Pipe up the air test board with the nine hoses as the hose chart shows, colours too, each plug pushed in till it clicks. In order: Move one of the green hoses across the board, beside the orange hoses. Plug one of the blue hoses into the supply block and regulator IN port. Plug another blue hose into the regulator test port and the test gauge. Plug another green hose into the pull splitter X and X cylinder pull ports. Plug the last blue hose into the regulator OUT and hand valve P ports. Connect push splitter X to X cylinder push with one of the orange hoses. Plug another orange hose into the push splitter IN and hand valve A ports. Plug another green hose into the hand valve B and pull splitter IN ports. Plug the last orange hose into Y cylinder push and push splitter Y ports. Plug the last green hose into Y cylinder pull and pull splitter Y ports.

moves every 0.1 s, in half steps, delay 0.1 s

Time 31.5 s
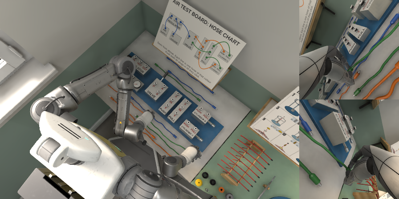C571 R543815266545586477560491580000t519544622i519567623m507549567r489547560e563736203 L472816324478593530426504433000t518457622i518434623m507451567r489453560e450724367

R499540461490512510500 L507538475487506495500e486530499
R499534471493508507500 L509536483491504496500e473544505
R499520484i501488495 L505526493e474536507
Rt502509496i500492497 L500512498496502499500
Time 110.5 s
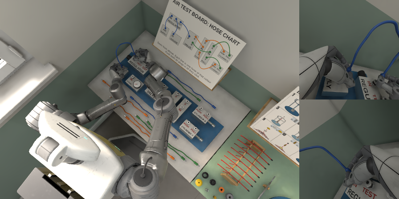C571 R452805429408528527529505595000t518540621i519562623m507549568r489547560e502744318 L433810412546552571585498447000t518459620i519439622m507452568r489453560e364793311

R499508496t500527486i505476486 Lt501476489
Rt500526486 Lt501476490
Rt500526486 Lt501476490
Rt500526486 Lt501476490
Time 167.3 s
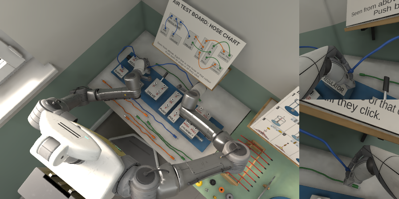C571 R543801367484595527580497560000t518542622i518565624m507549568r489546560e569726262 L477797401537589527511524404001t518462622i519439623m507452568r489453560e377782349

R459492533512488511500e491512515 L460502474500474478500t501487495e477522451
R457492534512486511500t500506498i501493497e491512517 L460502474500474478500t501487495
R452492536512486512500t500505498i501494497e488516518 L462504474500476478500t501487495
R450494537512486512500t500506498i501493497e486520520 L461506478500476478500t501487495
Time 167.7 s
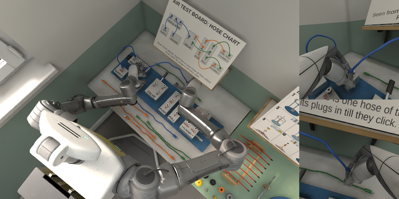C571 R535800375474591532574497567000t518542622i518565624m507549568r489546560e567729265 L469797396546582534531521407001t518462622i519439623m507452568r489453560e372787338

R445494540511484514500t500508497i501492496e483520523 L461504480502474478500t501487495
R441496542511480514500t501509497i502491496e481520525 L460504484502474478500t501487495
R434496544511478516500t501510496i502490495e480518529 L461504488503476476500t501487495
R432496546511478516500t501512495i502488494 L461506490505476476500t500490496i502511494
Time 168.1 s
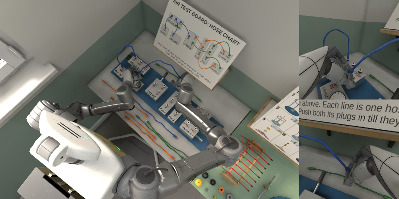C571 R523799383461585535566499576000t518542622i519565623m507549568r489546560e564733269 L461798393552574543550515415001t518462622i519439623m507452568r489453560e368790327

R425496549511476518500t501512495 L460506494504476478500t500494498i502507497
R421496548510474520500t501513495i502487494 L464504499504476478500t500494498i501506497
R421496550510474520500t501513495 L467504504504476480500t500495498
R421498552510474520500t501513495 L469506504506478481500t500495498
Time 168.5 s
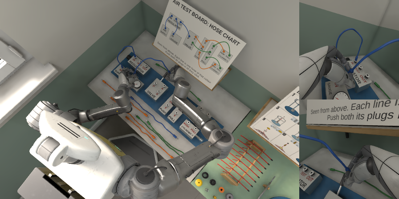C571 R506799393444577532551502586000t518542622i519565623m507549568r489546560e559737277 L454799393555564554566508425001t518462622i519439623m507452568r489453560e365792318

R419500551508476520500t501513495 L470506506506480481500t500495498
R417502551508476522500t501513495 L473506505505482483500t500494498e495502485
R415502551508476522500t501513495 L478506508505484485500t500494498
R414504553506476522500t501513495 L482508509505484485500t500494498
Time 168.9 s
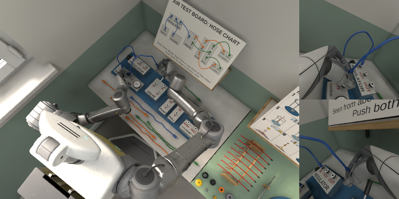C571 R489799404428565524534503594000t518542622i518565623m507549568r489546560e550740288 L448800395554555564576501435001t517463622i519439623m507452568r489453560e363793312

R414506553506478520500t501513494 L487512506507486487500t500494498
R419508549505480517500t501513494 L494512501506488491500t500494498
R431510542503484515500t501513494e418500568 L502514498503492493500t500494498
R442508538504488513500t501513495 L509514496503496496500t500494498
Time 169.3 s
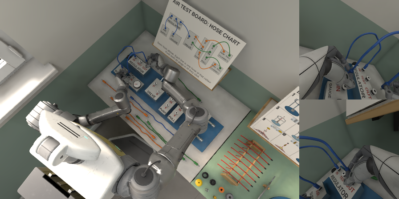C571 R471800414417553514518503598000t518542622i518565623m507549568r489546560e536739304 L446802396552548571582497442001t517463622i519439623m507452568r489453560e364793309

R455512530502492509500t501513495 L516516493t500494498
R465510522503496507500t501513495 L518514489t500495498
R482504511t501513494 L514508492t500495498
Rt501511495i502489495 L505502495t500494498
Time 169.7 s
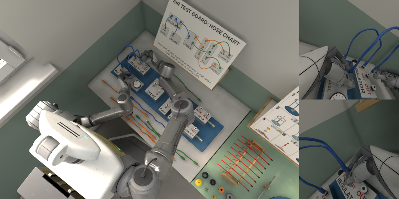C571 R462802420413548509512503599000t518542622i518565623m507549568r489546560e521740313 L449806395552547572582496443001t517463622i519439622m507452568r489453560e367793308

Rt500506497i501493497 Lt500494499
Rt500505498i501494498 Lt500494499
Rt500505498 Lt500494498
Rt500506498 Lt500494498
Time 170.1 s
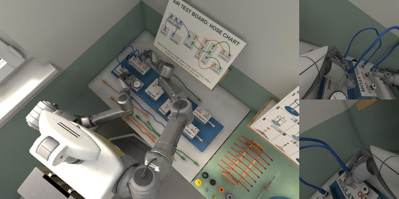C571 R462802420413548510513503599000t518542622i518565624m507549568r489546560e520741313 L449806395552547572582496443001t517463622i519439622m507452568r489453560e367794308

R501498496t500506498 L500498498t500494498
R501498494 Lt500494498
L503498496t499494498
Lt499494498
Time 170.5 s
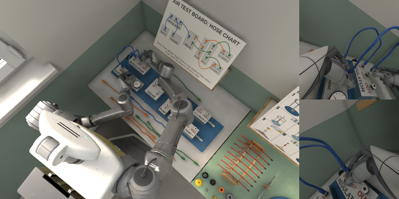C571 R462803420413548510513503599000t518542622i518565624m507549568r489546560e520741313 L449806395552547572582496443001t517463622i519439622m507452568r489453560e367794308

L500498498t499494498
Lt499494498
R501500496500500498500 L500502498500500498500t499494498
R501502496501500496500 L500506500501500494500t499494498
R501504496 L500508500499500494500t499494498
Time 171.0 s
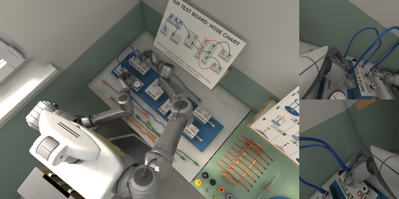C571 R462803420413548510513503599000t518542622i518565624m507549568r489546560e520741313 L449806395552547572582496443001t517463622i519439622m507452568r489453560e368794308

R501506496 L498508498t499494498
R501506496 L500510498t499494498
R499506496 L500510498t499494498
R498508498 L500508498t499494498e498498510
